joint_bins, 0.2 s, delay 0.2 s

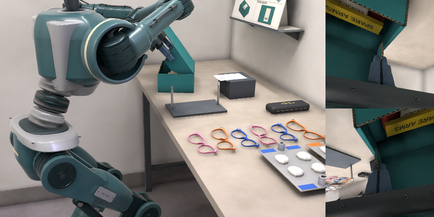R joints 112 -12 -105 85 -97 103 139, 449 51 146, 51 -45 -73, 71 70 6, 2. L joints 106 58 -106 101 95 -43 10, 575 207 145, 53 -43 -73, 56 82 -7, 2. Torso joints 254. Base. Camera -430 -1098 484, 55 75 -36, 81 -59 -1

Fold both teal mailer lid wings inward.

129 125 114 145 112 128 140 1 111 140 131 151 53 144 195 0 128 128 128 128
